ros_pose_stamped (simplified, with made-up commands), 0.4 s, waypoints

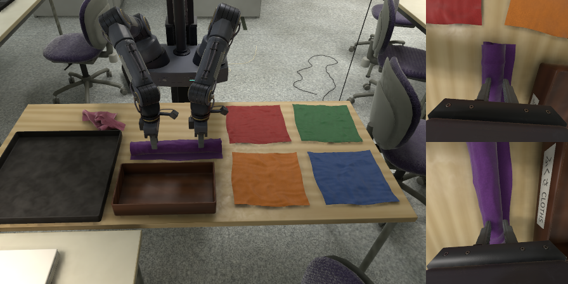R 605 -89 57, 0 0 -100, 100 -1 0, 26. L 602 91 57, 0 0 -100, 100 0 0, 26. Base. Camera 1567 88 927, -74 4 -67, 4 100 1
right_pose: {position: {x: 0.6049, y: -0.0889, z: 0.0572}, orientation: {x: -0.709, y: -0.705, z: 0.001, w: 0.002}}
right_gripper: {position: 0.0259}
left_pose: {position: {x: 0.6023, y: 0.0906, z: 0.0572}, orientation: {x: -0.708, y: -0.707, z: 0.003, w: 0.001}}
left_gripper: {position: 0.0261}
base: {forward: 0.0000, left: 0.0000, turn_left: 0.000}

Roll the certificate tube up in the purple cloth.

right_pose: {position: {x: 0.6281, y: -0.0891, z: 0.0555}, orientation: {x: -0.709, y: -0.705, z: 0.000, w: 0.001}}
left_pose: {position: {x: 0.6269, y: 0.0897, z: 0.0553}, orientation: {x: -0.708, y: -0.706, z: 0.003, w: -0.001}}
left_gripper: {position: 0.0260}
base: {forward: -0.0001, left: -0.0001, turn_left: 0.000}
